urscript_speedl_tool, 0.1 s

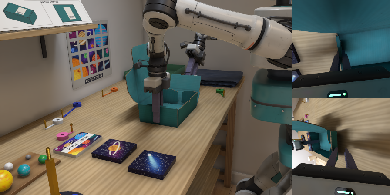R 187 331 1255, -32 77 -55, 48 64 60, 29. L 28 392 957, -1 100 1, 45 0 89, 9. Base. Camera 1216, -1 31 95, 100 4 0

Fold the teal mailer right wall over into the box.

speedl(in_tool([-0.004, 0.002, -0.001, 0.00, 0.00, 0.00]), a=5) # right
rq_move(167) # right
speedl(in_tool([0.000, 0.001, -0.004, 0.03, 0.02, 0.00]), a=5) # left
rq_move(246) # left
set_base([0.000, 0.000, 0.00])
